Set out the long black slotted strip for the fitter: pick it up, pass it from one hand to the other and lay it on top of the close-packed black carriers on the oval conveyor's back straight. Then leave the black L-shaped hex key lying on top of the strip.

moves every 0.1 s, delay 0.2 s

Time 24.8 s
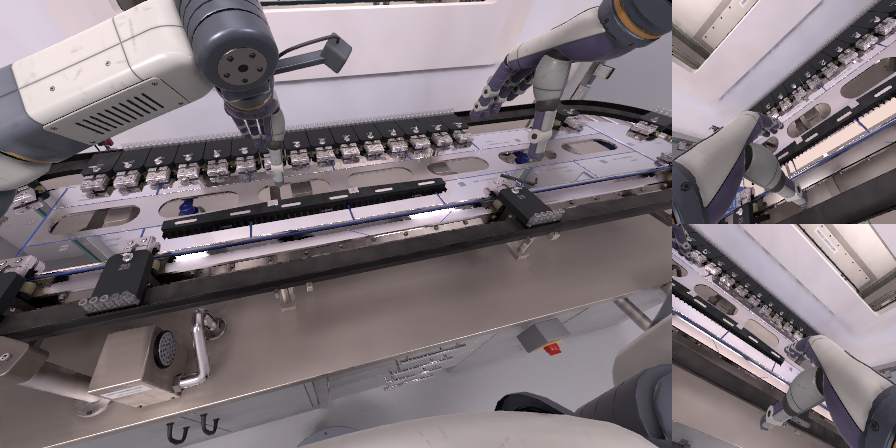C548 R559543334500600500477500597096t515488623i521606624m504606625r487607622l472604602e621554299 L474561344500600500523500403096t515512623i521394624m504394625r487393622l472396602e404537294

hold
Lm500502500
Li498500500m500519499r500511501l500502501
Li496500500m500544485r500542494l502524507
Li495500500m501554462r502563467l506554496
Lm502539457r503549448l507560468
Li498500500m502516471r502521458l505536455
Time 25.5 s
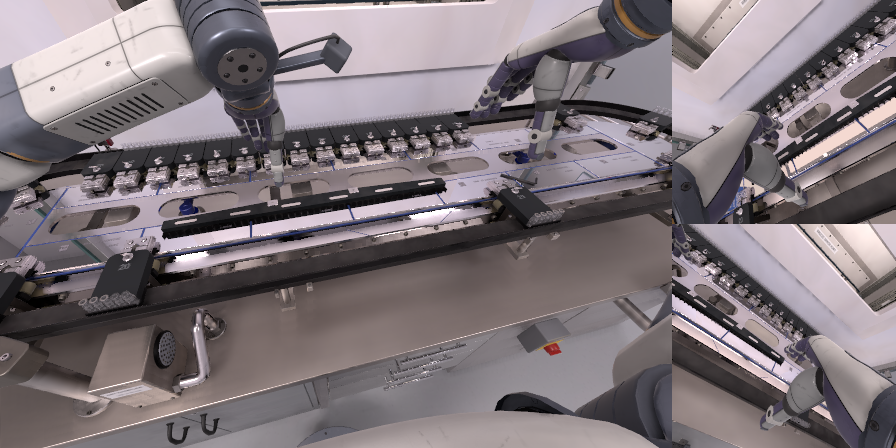C548 R559543334500600500477500597096t515488623i521606624m504606625r487607622l472604602e621554299 L474561344500600500523500403091t515512623i519395624m504418622r487412622l472403606e404537294

Ll501510466
Lm500501494
Lm500500495r500500498l500498495
Lr500500498l500499497 B500498504
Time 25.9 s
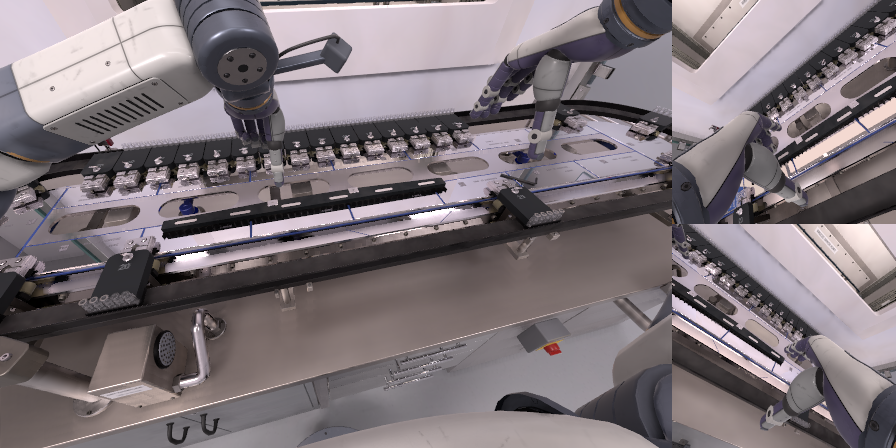C548 R559543334500600500477500597096t515488623i521606624m504606625r487607622l472604602e621554299 L474561344500600500523500403072t515512623i515395624m506456579r490460571l479462566e404537294

Lr500500498l501500498 B500494514
Lr500500498 B500488528
B500481543
B499476555
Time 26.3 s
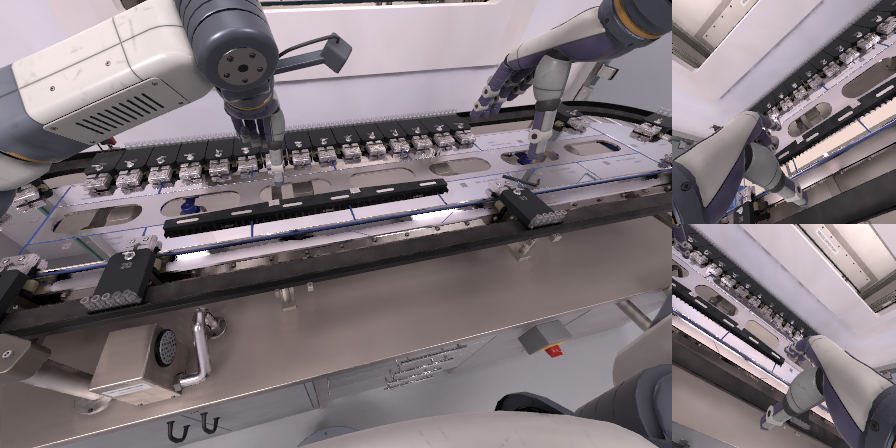C548 R559543334500600500477500597096t515488623i521606624m504606625r487607622l472604602e621554299 L474561344500600500523500403072t515512623i515394624m506456574r490461568l478461560e404537294

Lr500499499 B498471565
B496469570
B494467575
B493468575
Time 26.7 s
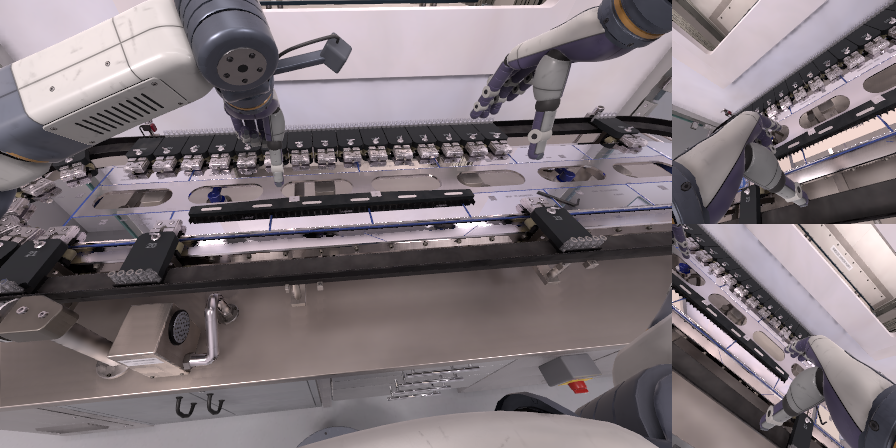C548 R559543334500600500477500597096t515488623i521606624m504606625r487607622l472604602e621554299 L474561343500600500523500403072t515512623i515394624m506456574r490460567l479461560e404537294

B491469573
B490471568
B490475560
B491480550
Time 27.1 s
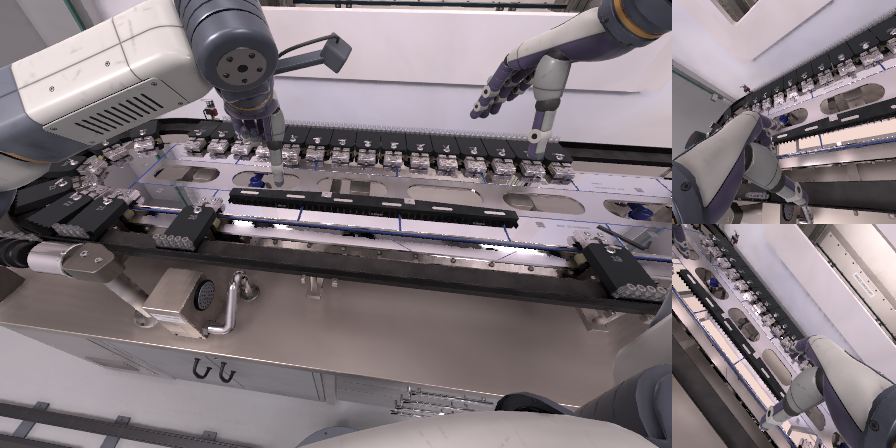C548 R559543334500600500477500597096t515488623i521606624m504606625r487607622l472604602e621554299 L474561343500600500523500403072t515512623i515394624m506456574r490460566l479461560e404537294

B493486537
B495492523
hold
hold
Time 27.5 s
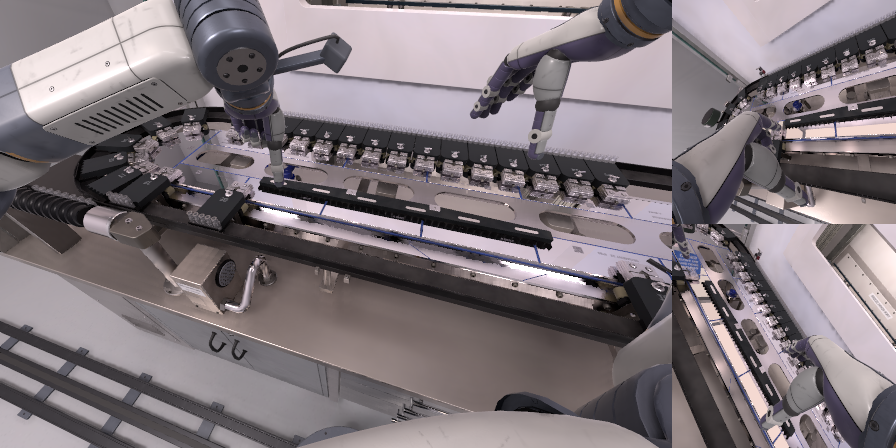C548 R559543334500600500477500597096t515488623i521606624m504606625r487607622l472604602e621554299 L474561344500600500523500403072t515512623i515394624m506456574r490460566l479461560e404537294

hold
hold
hold
hold
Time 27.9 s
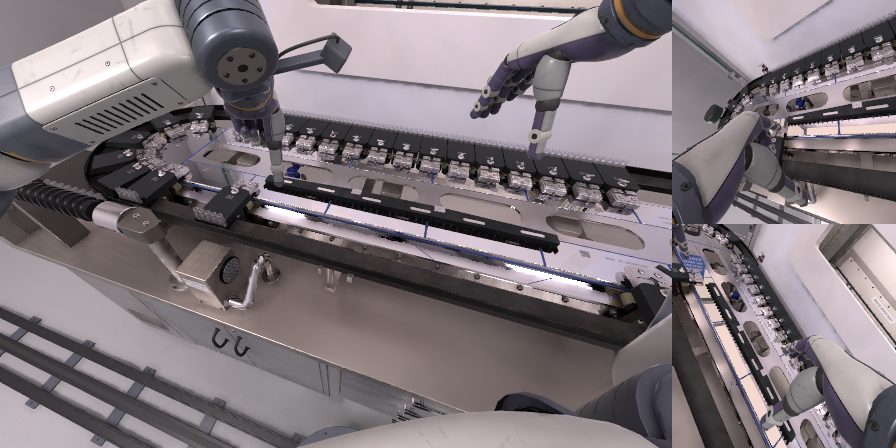C548 R559543334500600500477500597096t515488623i521606624m504606625r487607622l472604602e621554299 L474561344500600500523500403072t515512623i515394624m506456574r490460566l479461560e404537294

hold
hold
Rt500501500i500499500m500499500r500499500l500499500 Lt500499500i500501500
R500501502500501500500t500512501i500488501m500488500r500488500l500491505 L504502502500501499500t500488502i500511502
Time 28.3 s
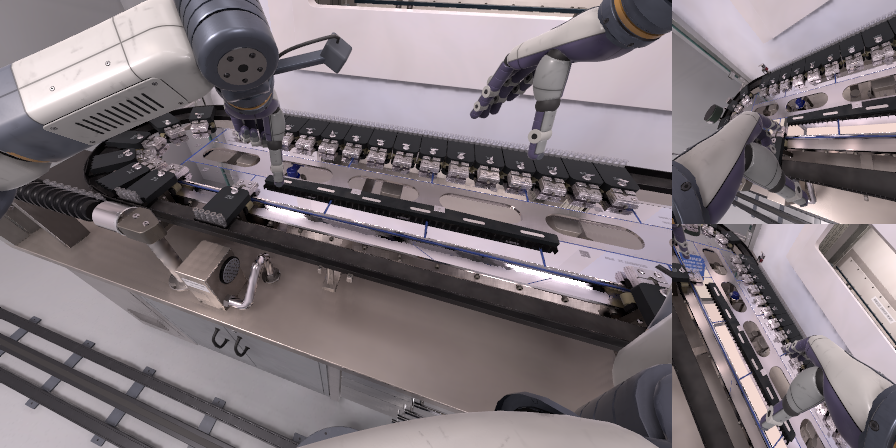C548 R559543334500600500477500597096t515488623i521606624m504606625r487607622l472604602e621554299 L474561344500600500523500403072t515512623i515394624m506456574r490460566l479461560e404537294

R501503503500502501500t500512501i500486501l500492504e505498494 L509505505500502497500t500486501i500513501
R502506506500504502500t500513501i500487500m500488500r500489500e508498490 L517511509500505495500t500486501i500514501
R504509510501505503500t500506501i500498500m500499500r500494500l501495502e511499485 L524517514499507493500t500497501i500504501
R504513514501507504500t501519500i500492501m500495500r500495500l500497501e512499484 L532522518499509491500t500482500i500519500m500500498r500500497l500499498
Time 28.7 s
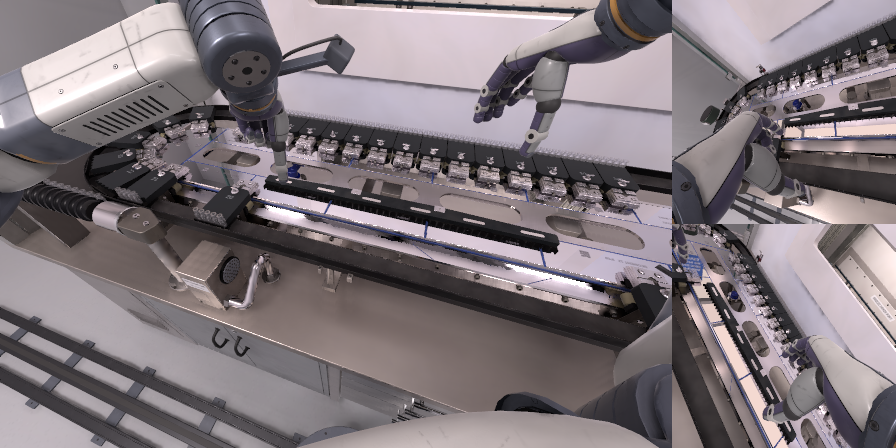C548 R559544335499600500479500598080t515499624i521593625m504595625r488595622l472596607e622554298 L477563345502600500521499402053t515500625i515407625m506456574r490460566l479461560e405538294

R505515517502509505500t500505500i500496500m500498500e512499481 L538525521499510489500t500492500i500507500m500500499r500500499l500500499
R506517519502511505500t501517499i500489500m500494500r500498500e510500483 L541526522500511487500t501479498i501519498m500500498r500500498l500500498
R506517519502511506500t499492500i500503500m500498500 L540526523500511487500t500507499i500491499m500500501r500500501l500500501
R505518519501511506500i500505500 L540526523500511487500
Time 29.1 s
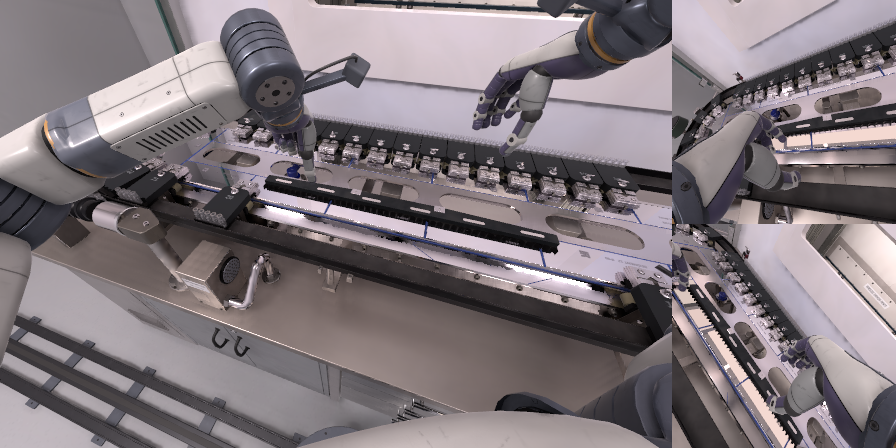C548 R561549341494600502489497599061t515512625i521585626m504591625r488590622l473589609e626553292 L490571352515599497509495400033t515486625i515421626m506456573r490460565l479461558e410545298

R505518519502511506500 L540527522500511488500
R506518519502511505500t500496499 L540528522500511487500
R506517519502511505500 L540528523500511487500
R505517519502511505500 L539531522500511487500
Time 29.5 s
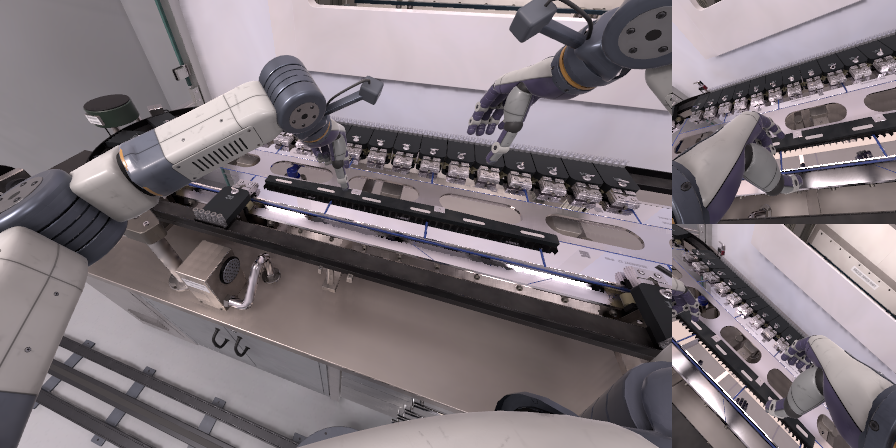C548 R562556349486599505505495600068t514506625i521588626m504589625r488589622l473588609e629554287 L507582361530595492492495400043t515493624i515413625m506456574r490460566l479461559e418556301

R505517518502510505500 L536533520500511487500
R504514515501509505500 L529534517500509488500e522526500
R503511512501507504500 L523531514500508490500e518517500
R502507508501505502500 L515523509500506493500e511508500
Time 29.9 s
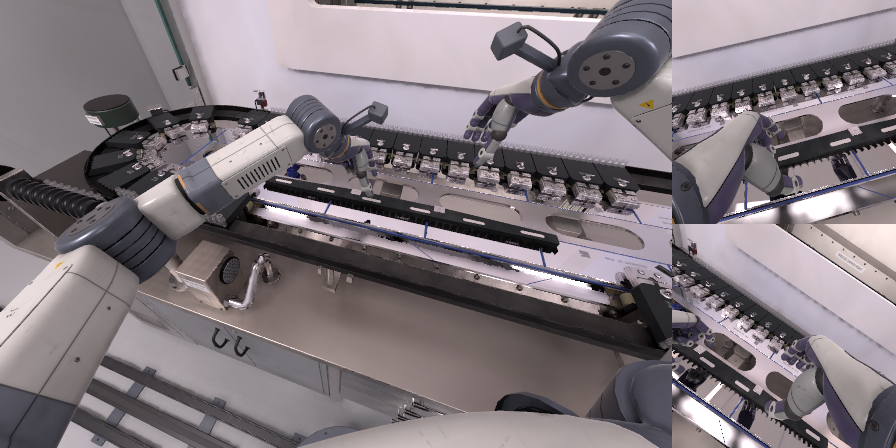C548 R564562356481598510519494598068t515505624i521589626m504589625r488589622l473588609e630556285 L522594369544588486476496403044t515493624i515412625m506456574r490460566l479461559e428568303

R502505504501503501500 L509515505500503495500e506504500
R501502502 L504507502
L501503501
L499500501501500500500
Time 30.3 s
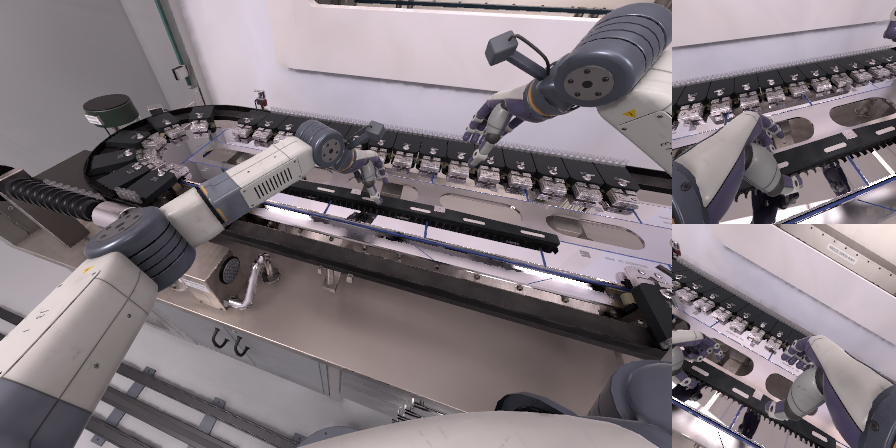C548 R565565359478597512526494596069t515505624i521589626m504589625r488589622l473588609e630556285 L528602372551584482469498405044t515493624i515412625m506456574r490460566l479461559e434572303

hold
L500500500
L500503500
L500507500e500499501
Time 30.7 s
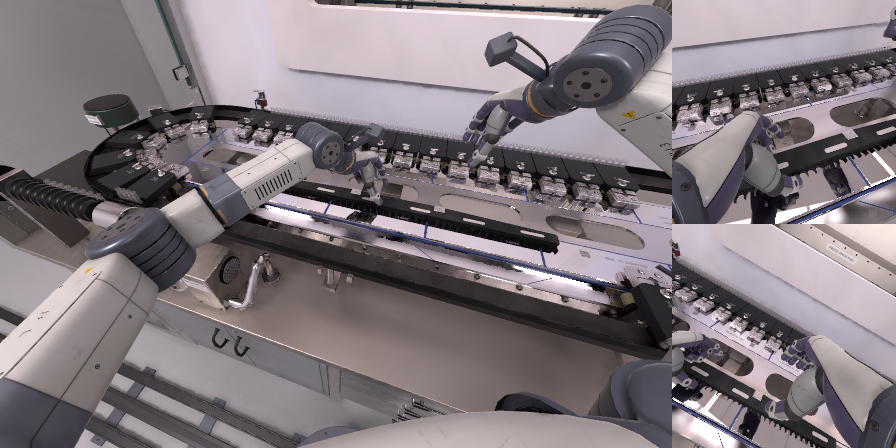C548 R565565360478597512526494596069t515505624i521589626m504589625r488589622l473588609e630556285 L528602372551584483469499405044t515493624i515412625m506456574r490460566l479461559e434573303

L500512500e499498501
L500517501500501500500e498497500
L500519500e499497501
L500515500e499496501
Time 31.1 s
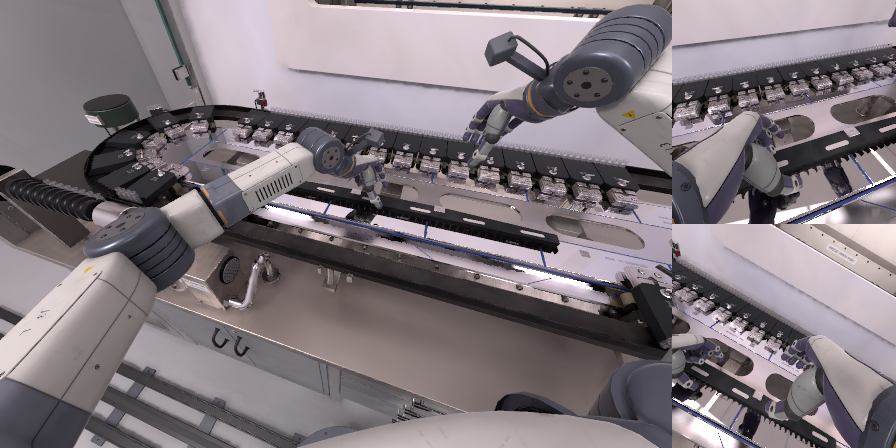C548 R565565360478597512526494596069t515505624i521589626m504589625r488589622l473588609e630556285 L528605372551584483469499405044t515493624i515412625m506456574r490460566l479461559e433572303

L500510500e499498500
L500507500e500497501
L500506500e500496501
Le499497500
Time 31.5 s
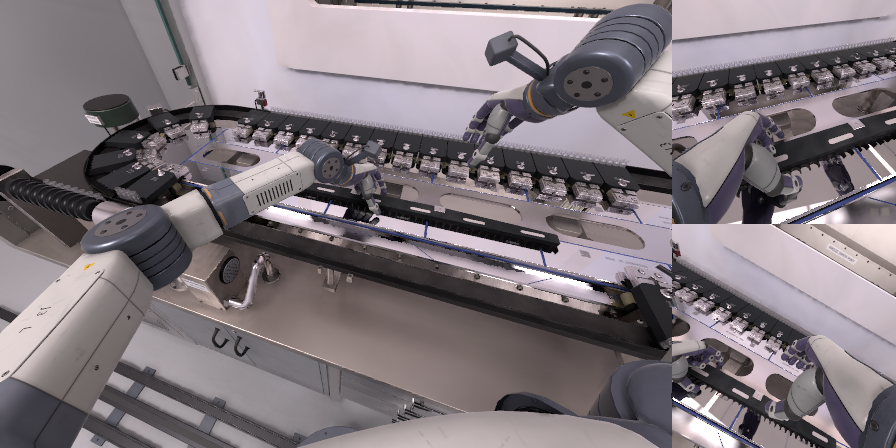C548 R565565360478597512526494596069t515505624i521589626m504589625r488589622l473588609e630556285 L528611372551584482468499405044t515493624i515412625m506456574r490460566l479461559e433571303

hold
hold
Lt500494500i500506500
hold
Lt500494500i500506500
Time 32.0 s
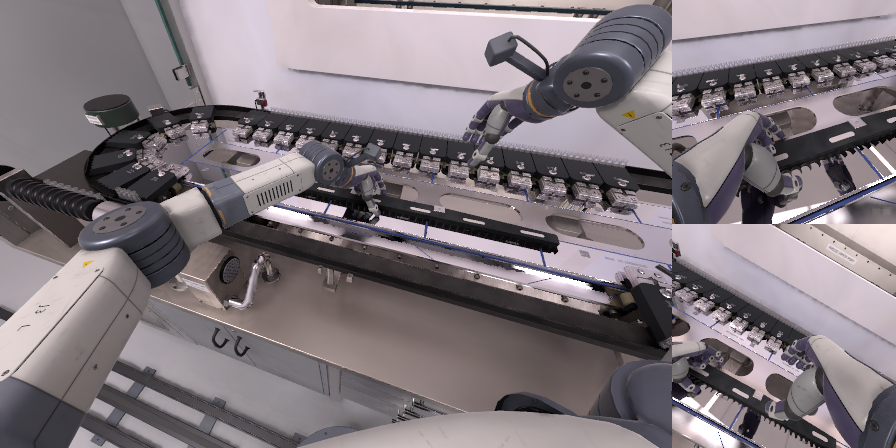C548 R565565360478597512526494596069t515505624i521589626m504589625r488589622l473588609e630556285 L528612373551584483469499405044t515493624i515413625m506456574r490460566l479461559e433570303

Lt500496500i500506500
Lt500497500
Lt500497500i500505500
Lt500501500i500505500
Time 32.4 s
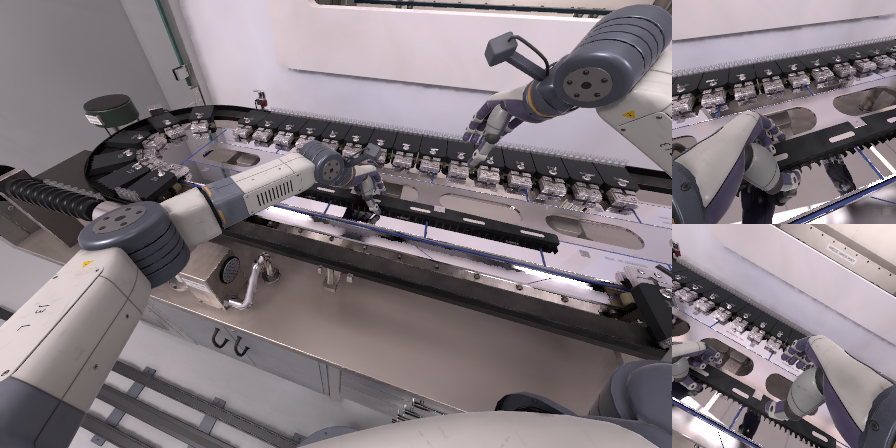C548 R565565360478597512526494596069t515505624i521589626m504589625r488589622l473588609e630556285 L528612373551584483468499405033t515487624i515421625m506456574r490460566l479461559e433570303

Lt500502500
Lt500499500i500501500
Lt500488499i501510499m500500499r500500499l500500499
Lt501477497i502519496m500500497r500500497l500500497
Lt501472494i503526493
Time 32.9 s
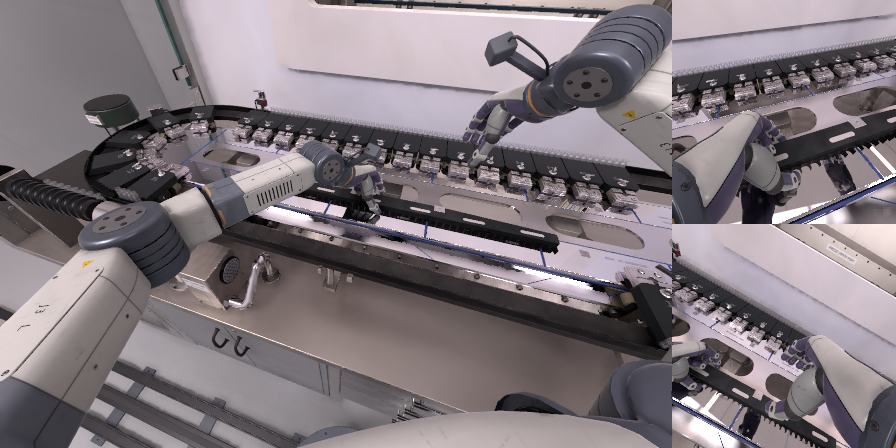C548 R565565360478597512526494596069t515505624i521589626m504589625r488589622l473588609e630556285 L528612373551584483469499405032t515487624i515425625m506456574r490460566l479461559e433570303

Lt500478494i503524493m500500497r500500497l501499497
Lt500475493i503527492m500500497r500500497
Lm500500497l501499498
Lm500500497r500500497l500500498
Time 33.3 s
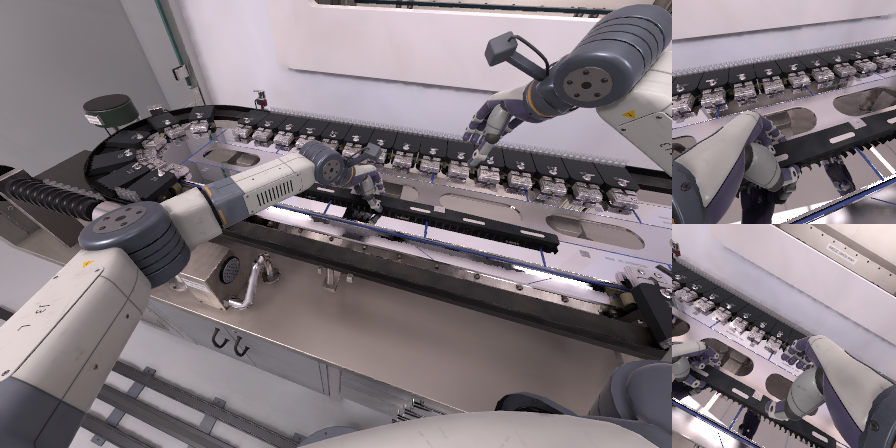C548 R565565360478597512526494596069t515505624i521589626m504589625r488589622l473588609e630556285 L528612373551584482469499405022t517479624i515428625m506456570r490460562l479460556e433570303

Lm500500497l500500498
Lm500500497r500499497l500500498
hold
Lm500499497l500499499
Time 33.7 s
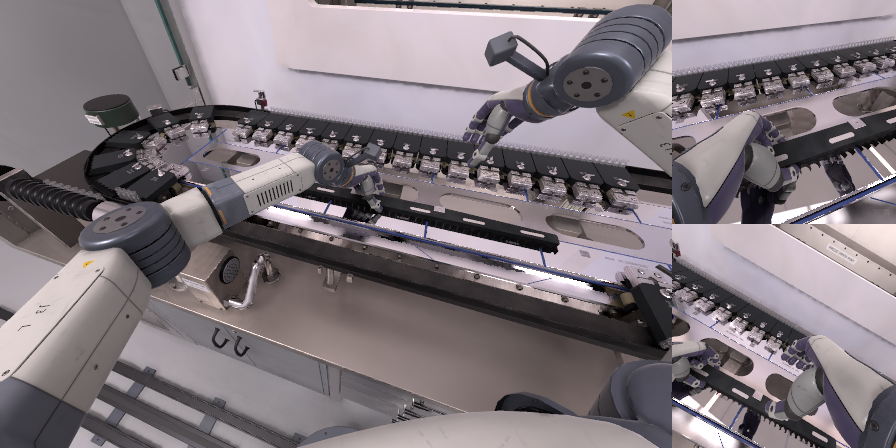C548 R565565360478597512526494596069t515505624i521589626m504589625r488589622l473588609e630556285 L528611372551584482468499405021t517478624i514428625m506456566r490460559l479460553e433570303

L499501500r500499499l500499499
L499499500499499499500
L499496500499499498500
L499492500499499497500i505528491r499499499
L499488500499500497500
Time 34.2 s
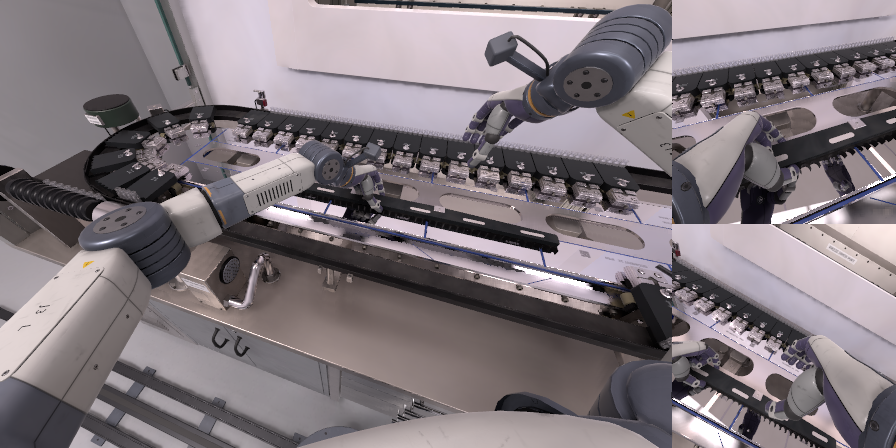C548 R565565360478597512526494596069t515505624i521589626m504589625r488589622l473588609e630556285 L528611372552584482469499405022t516478624i514428625m506455563r490459557l478459551e433570303

L500484499499500497500
L500480499
L500473499500500498500
L499467500
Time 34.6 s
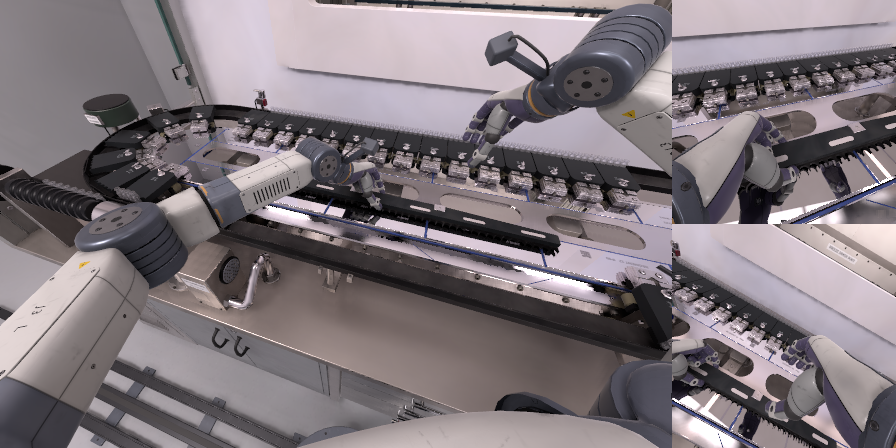C548 R565565359478597512526494596069t515505624i521589626m504589625r488589622l473588609e630556284 L528609372554582481469498405022t515479624i515429625m506455563r490458556l479459551e432570303

L499462500t504474493i504526492r500499499
L500461500
L500460500499501498500
L500464499e502481503
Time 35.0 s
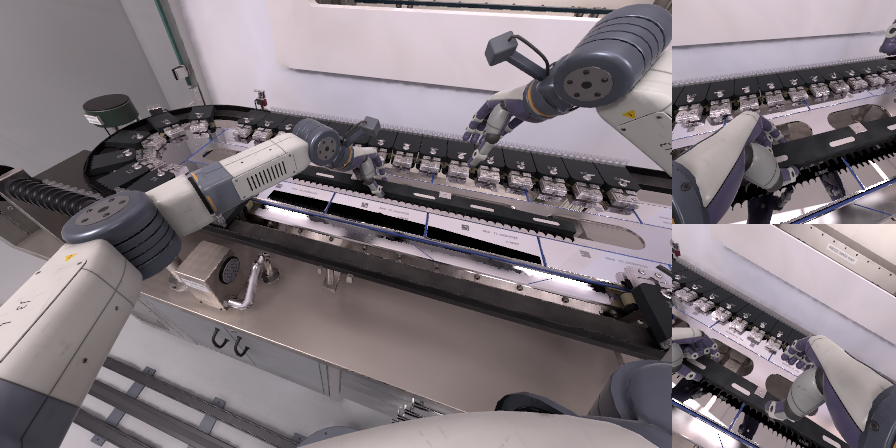C548 R565565359478597512526494596069t515505624i521589626m504589625r488589622l473588609e630556285 L528598372555582481469499405022t514479624i515429625m506455563r490458556l478459551e431565304

L500471499
L500477500
L499485500
L499490500
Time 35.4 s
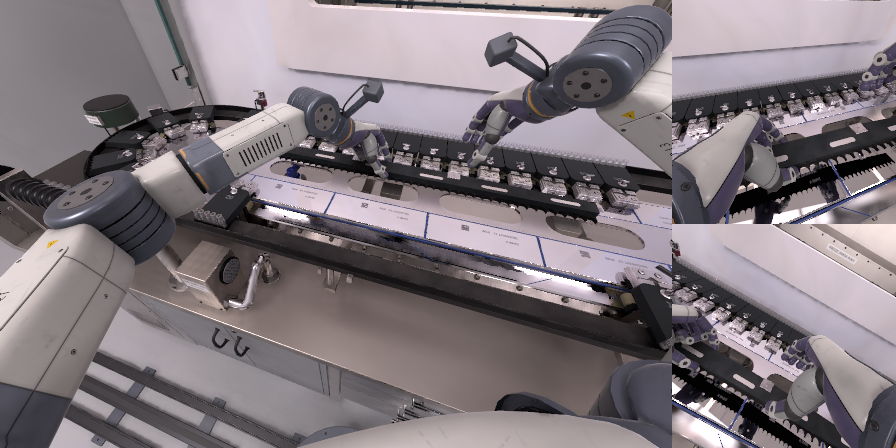C548 R565565359478597512526494596069t515505624i521589626m504589625r488589622l473588609e630556284 L528584372555581481469499405022t515479624i516429625m506455563r490457556l479459551e431558304

Lt505473492
hold
hold
hold
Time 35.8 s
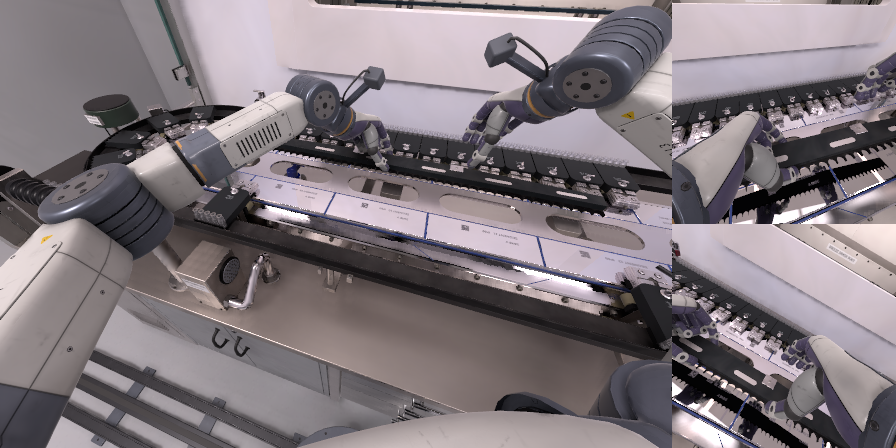C548 R565565359478597512526494596069t515505624i521589626m504589625r488589622l473588609e630556284 L528581373555581480469499405022t515479624i516429625m506455563r490457556l479459551e432556304

hold
L500498498
hold
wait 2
R494501500 Lt506474492
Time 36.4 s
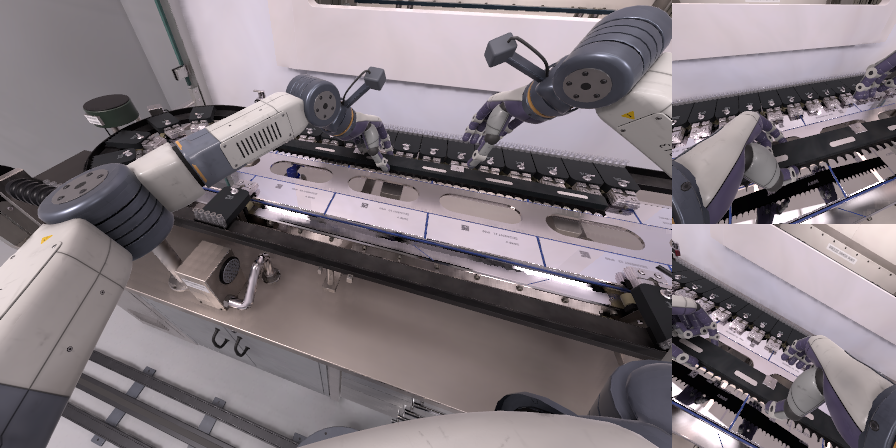C548 R565565359478597512526494596069t515505624i521589626m504589625r488589622l473588609e630556284 L528581372555581480468499405022t515479624i516429625m506455563r490457556l479459551e432556304

R486503503500501500500
R473506507
R463509510500502499500
R455511512
R453512513500502499500
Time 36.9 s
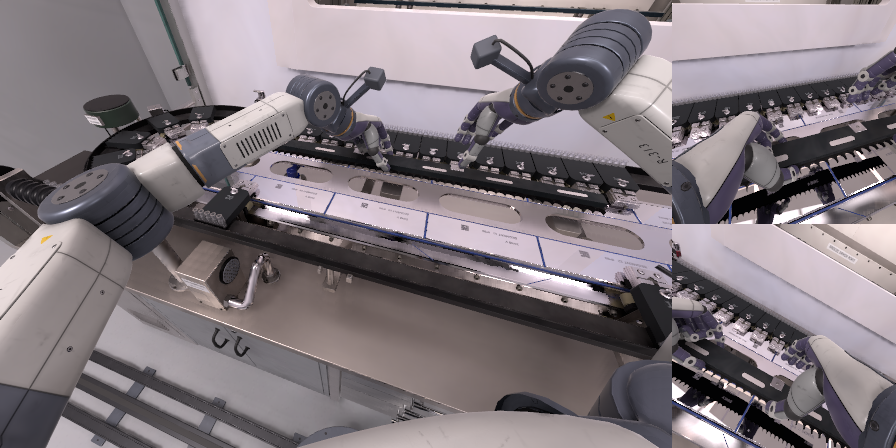C548 R560566361478597512526494596069t515505624i521589626m504589625r488589622l473588609e627559290 L528581372555581480468499405022t516479624i516428625m506455563r490457556l479459551e432556305

R461514510
R472516507500501499500
R484517504
R490518502
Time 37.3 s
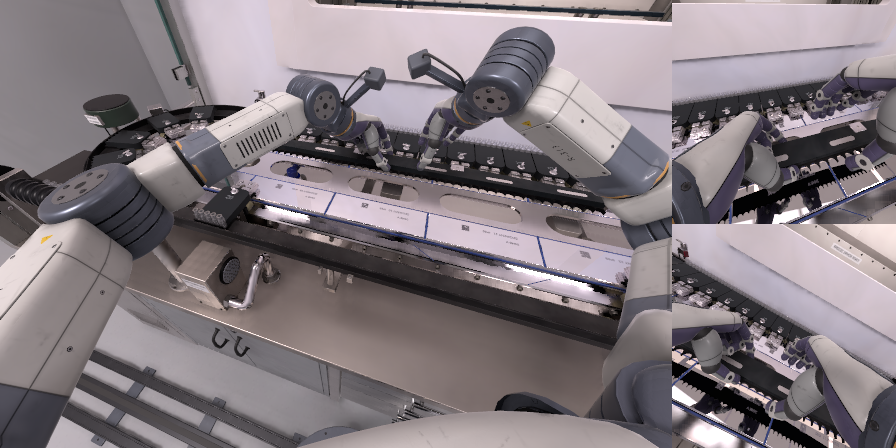C548 R543572366480597512528494596069t515505624i521589626m504589625r488589622l473588609e614564305 L528581372555581480468499405022t516479624i516428625m506455563r490457556l479459551e432556304

R495517501
R496514500
R498507500
R499503499
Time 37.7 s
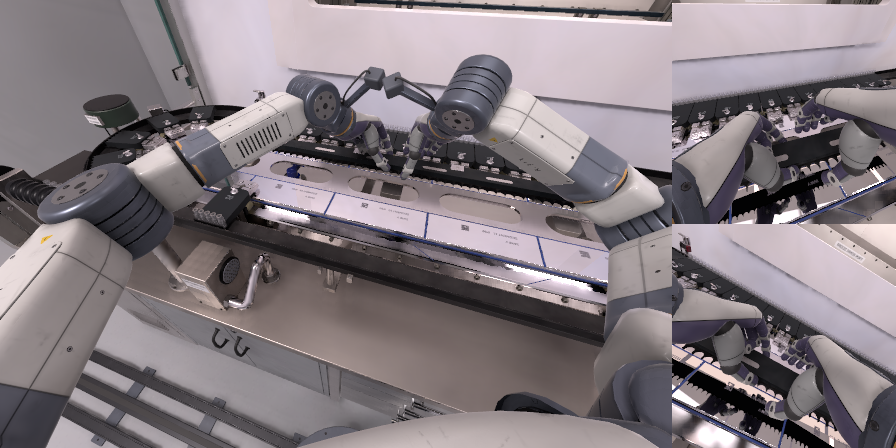C548 R538579367480597512529494596069t515505624i521589626m504589625r488589622l473588609e611567308 L528581372555581480468499405022t516479624i516428625m506455563r490457556l479459551e432556305

hold
hold
hold
hold
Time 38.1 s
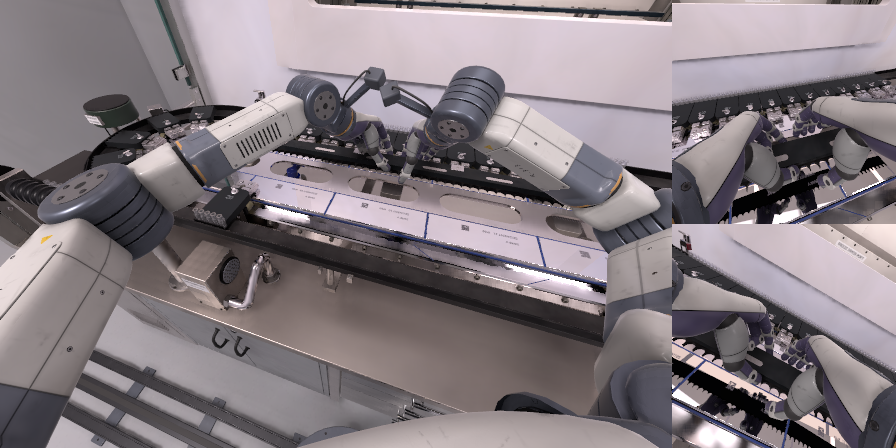C548 R538581367480597512529494596069t515505624i521589626m504589625r488589622l473588609e611568308 L528581372555581480468499405022t516479624i516428625m506455563r490457556l479459551e432556305

hold
hold
R500499498
Lt506474493
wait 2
R499499500t500506500i500496500m500495500r500495500l499498500
Rl499498500
Rt500506500i500496500m500495500r500495500l499499499
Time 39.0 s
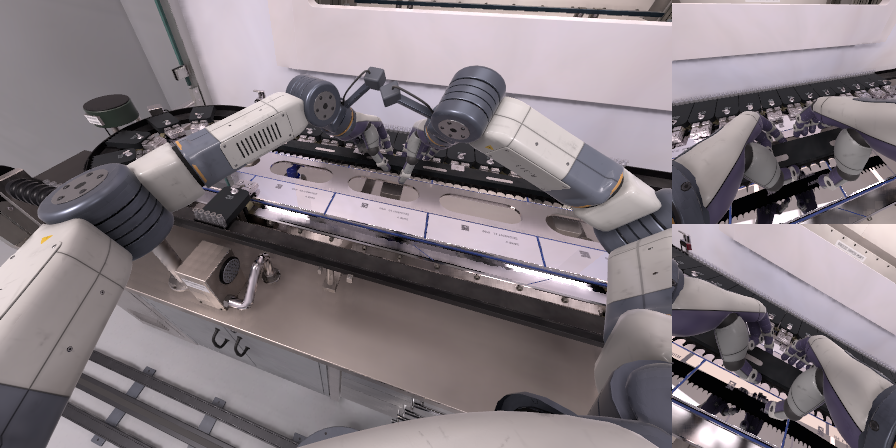C548 R538581367480597512529494596069t515505624i521589626m504589625r488589622l473588609e611568307 L528581372555581480468499405022t517479624i516428625m506455563r490457556l479459551e432556304

Rt500505500i500496500m500495500r500495500l499502499
Rt500504500i500496500m500495500r500495500l499503498
Rt500504500i500495500m500495500r500495500l499506498
Rt500504500i500495500m500495500r500495500l499508498
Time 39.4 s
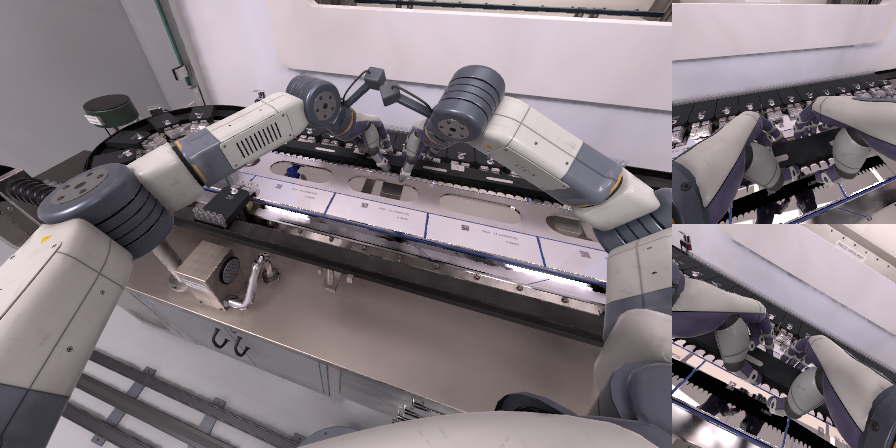C548 R537581367480597512529494596056t515512624i521583626m504582625r488582622l473583611e611568308 L528581372555581480468499405022t517479624i516428625m506455563r490457556l479459551e432556304

Rt500504500i500495500m500500499r500495500
Rt500504500i500501500m500501500r500495500
Rt500504500r500500499
Rt500504500r500501500
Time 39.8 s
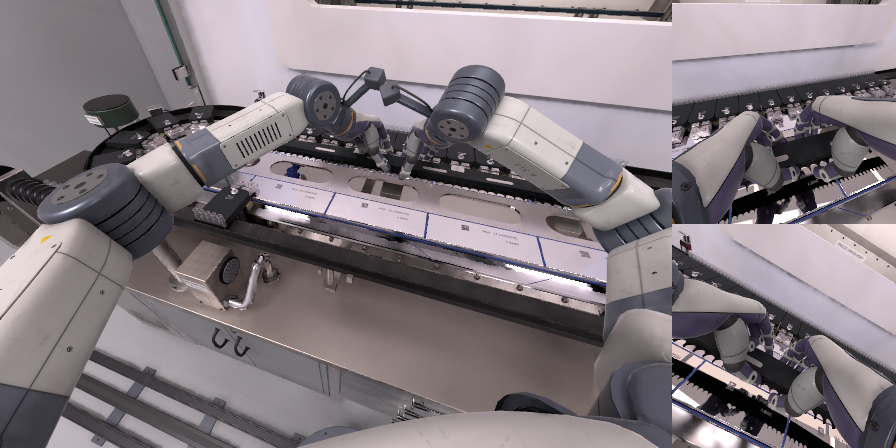C548 R538581367480597512529494596047t515517624i521579626m504578625r488577622l472589609e611568308 L528581372555581480468499405022t516480625i516429625m506455563r490457556l479459551e432556304

Rt500503500
Rt500503500 Lt507473492
Rt500503500
Rt500503500
Rt500505499i500496499m500497499
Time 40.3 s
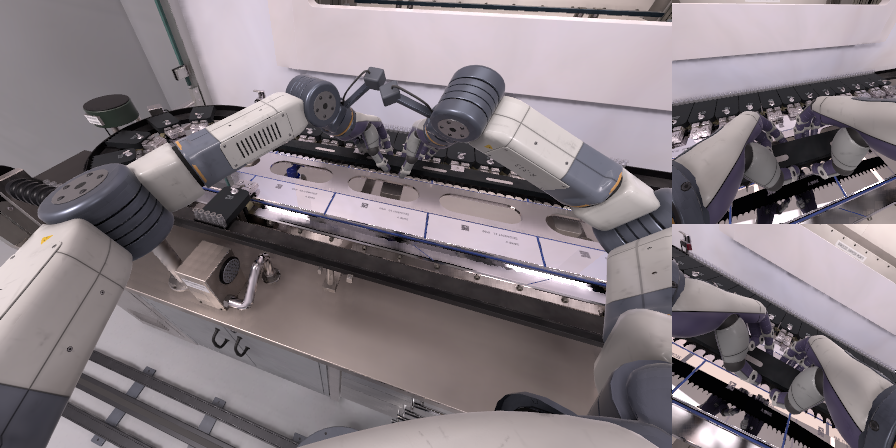C548 R537581367480597512529494596043t515523624i521581626m504580626r487578622l472590609e611568308 L528581372555581480468499405022t517479624i516429625m506455563r490457556l479459551e432556304

Rt502520494i500487498m500493498r500496499l500499500
Rt503533487i499480496m500489497r500495499
Rt504535485i499479496m500489497r500494499l500498501
Rt504535485i500478495m500488497l500497501
Ri500477495m501487497
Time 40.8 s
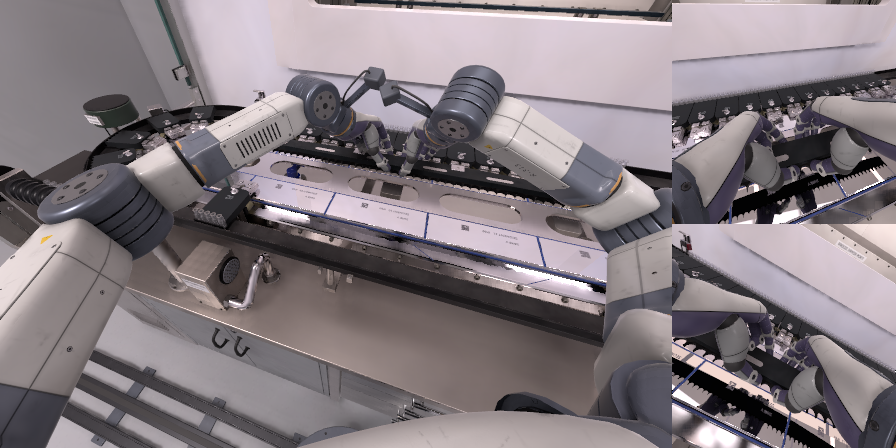C548 R537581367480597512529494596036t515527623i521578625m504578625r487577622l472589609e611568308 L528581372555581480468499405022t517479624i516429626m506455563r490457556l479459551e432556304

Rr501494499l500499500
hold
L500499499500500500500t505480495i501519495
Lt502493499i500507499
Lt500501500i500499500
L499499500t500503500i501497500
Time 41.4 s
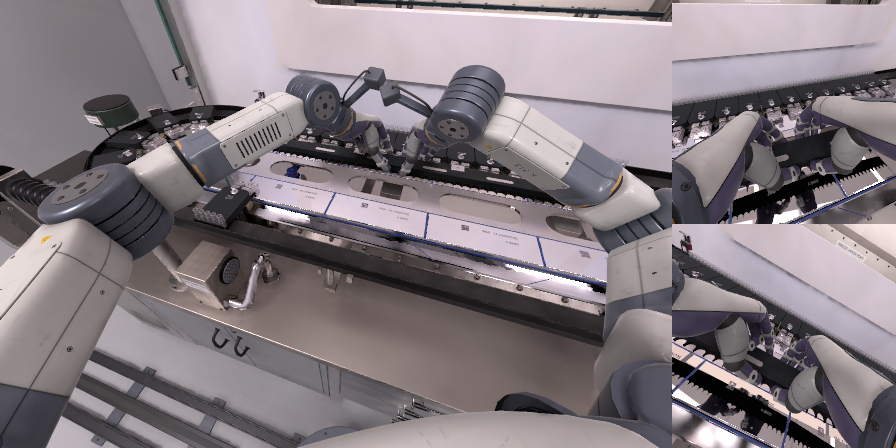C548 R537581367480597512529494596035t516527623i521578625m504578625r488577622l472587610e611568308 L528581372555581480468499405022t517479624i515429625m506455563r490457556l479459551e432556304

Lt501505500i501495500
R500497499 Lt500510500i500489500m500501505r500502504l500501502
Lt499507500i500492500m500501506r500501504l501502505
Lt499503500i500496500m500500506r500502507l500501504
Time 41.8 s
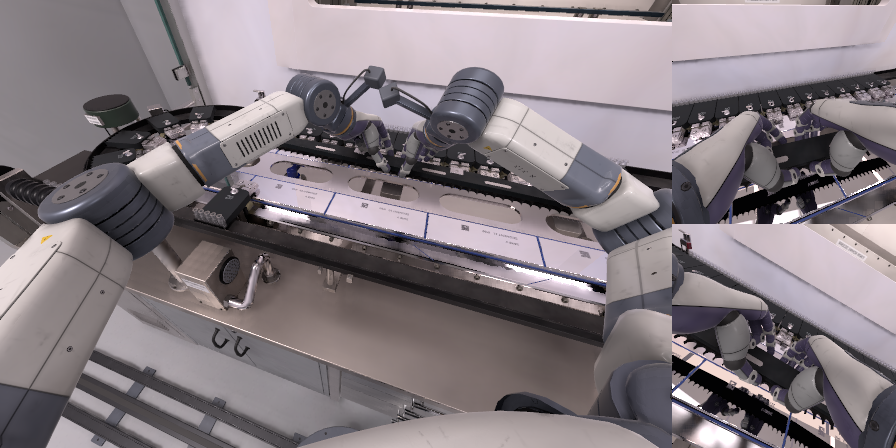C548 R537581367480597512529494596035t516527624i521578625m504577625r488576622l472587610e611568308 L528580372555581480468499405028t516483625i516425626m506455563r490457556l478459551e432556304

L499500499m500500506
L497495500500500501500t499499500m500500505r500500503l500500502
L493488501501500502500r500500502
L485476503502500503500m500500502r500500502l500500502
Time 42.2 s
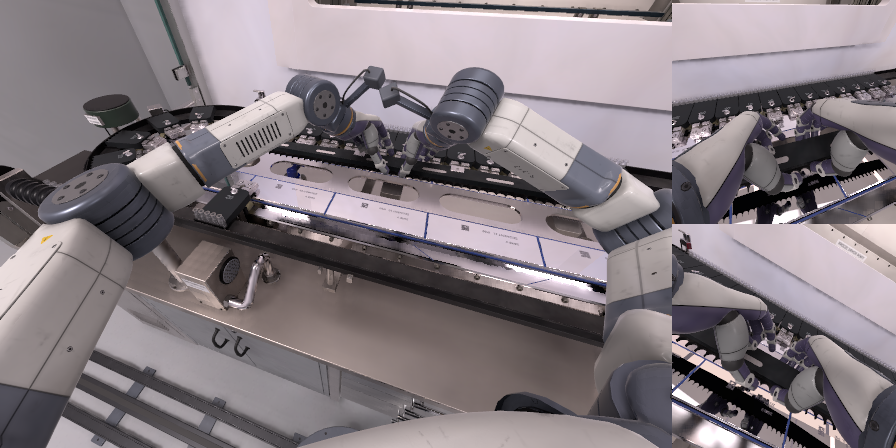C548 R537581367480597512529494596035t516527624i521578625m504577625r488576621l472587610e611568308 L528581372555581480468499405038t516489625i515417626m506456570r490460563l478460555e432556304

L477467503502500504500r500500502l500500502
L467464497502500505500
R500497499 L460467488502500506500r500500501e468477491
R501497502 L454471480503500506500l501500501e458479487
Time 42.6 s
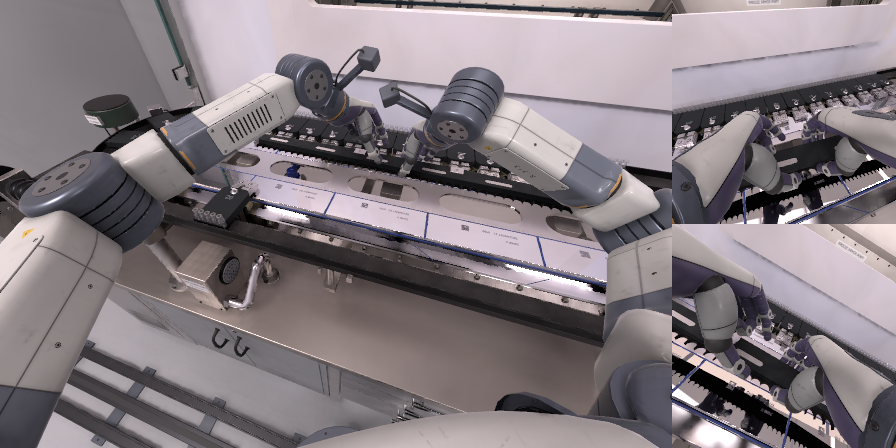C548 R537581367480597512529494596035t516527624i521578625m504577625r488576621l472587610e611568307 L523573374552583482468499405037t515489625i515418626m506456574r490460565l478460558e430551304

R503497507 L453475475503500506500e456481484
R507498515t502535484i499478495l500499500 L456479475502500506500l501501501
R510500522 L462483477501500505500
R515501532 L473487484501500504500
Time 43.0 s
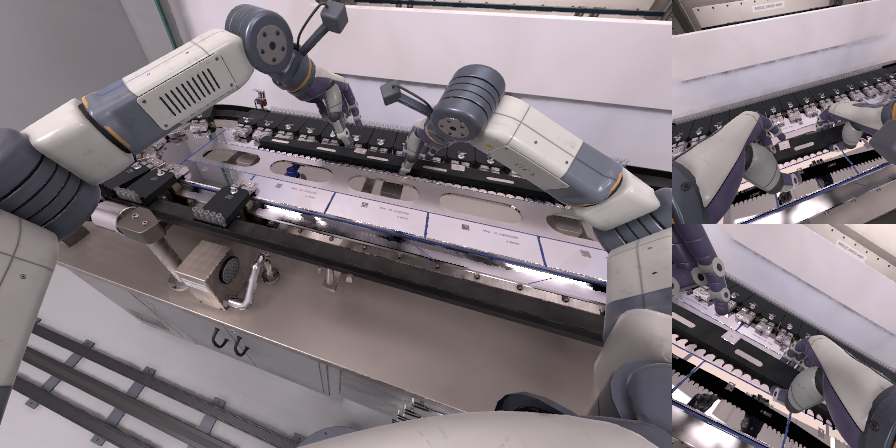C548 R538581369480597512529494596035t516527624i521578625m504577625r488576621l472587610e611568308 L506561368546588485469500405037t515489625i515418626m506456574r490460566l479460559e415543300

R518501540500499501500 L482492489
R521500546 L492496495500501502500
R522501549
R522501550
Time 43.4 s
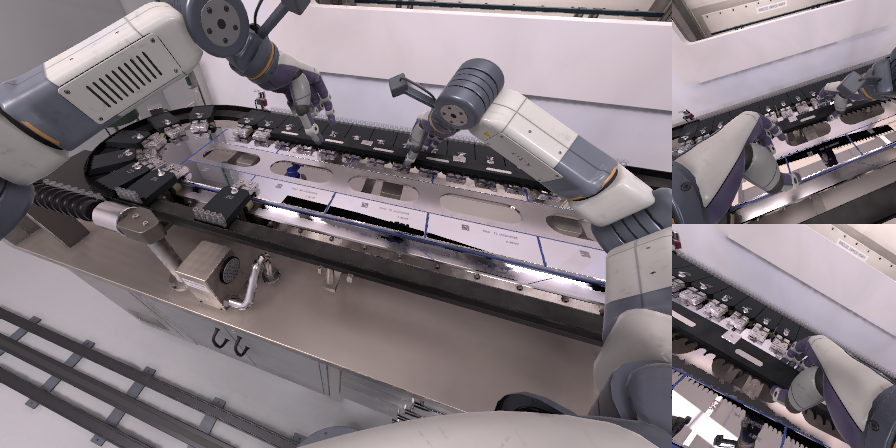C548 R543582381480597512528494596035t516527624i520578625m504577625r488576621l472586610e611568308 L494556361541590487469501405037t515489625i515418626m506456574r490460566l479461560e405540295

R523501550501500500500
R522499550502499500500
R522500550
R522500550
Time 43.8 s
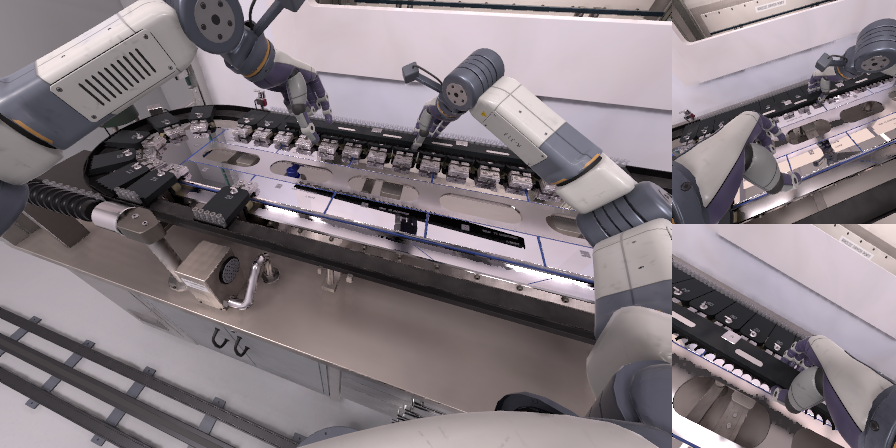C548 R552584400479597511528495596035t516527624i520578625m504577625r488576621l472586610e606568312 L493555360540591487469500405037t515489625i515418626m506456574r490460566l479461560e404539294

R521502548501499501500
R519504545
R517506540t501535485i500478495l500499500
R513507533
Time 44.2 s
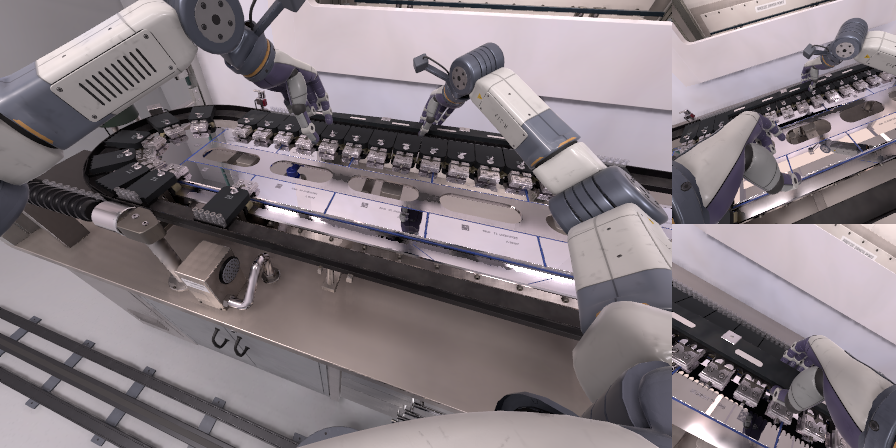C548 R561585421479597511526495596035t516527624i520578625m504577625r488576621l472586610e597566319 L493555360540591487469500405037t515489625i515418626m506456574r490460566l479461560e404539294

R510506526
R507504518 L499499498
R504501511
hold
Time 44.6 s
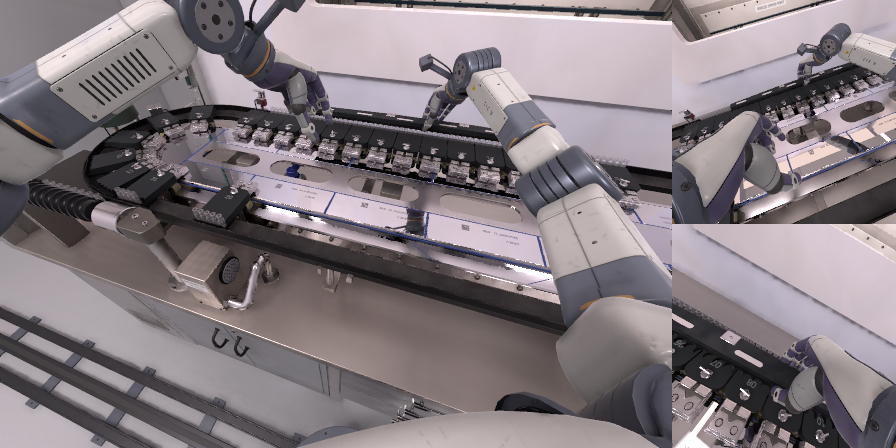C548 R567590435478597511526495596035t515527624i521577625m504577625r488576622l472585610e585561325 L493555360540591487469500405037t515489625i515418626m506456574r490460566l479461560e404539294

hold
hold
hold
hold
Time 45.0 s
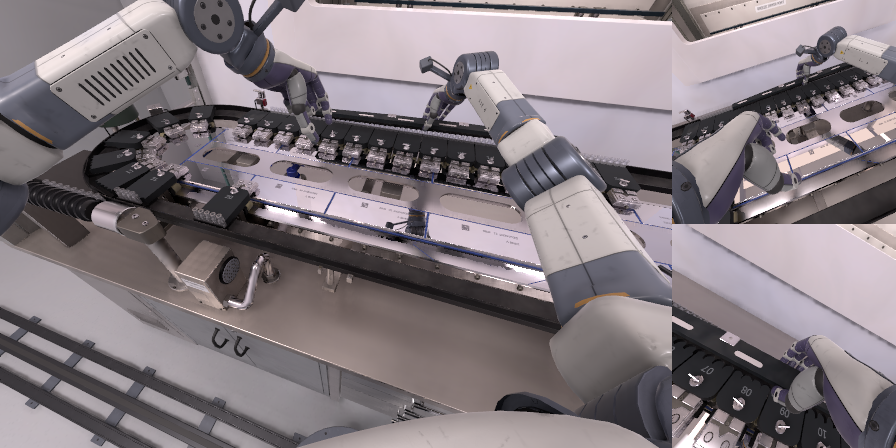C548 R568591438478597512526494596035t515527624i521577625m504577625r488576622l472585610e581560327 L493555360540591487468500405037t515489625i515418626m506456574r490460566l479461560e404539294

hold
hold
R500495499
R500494499
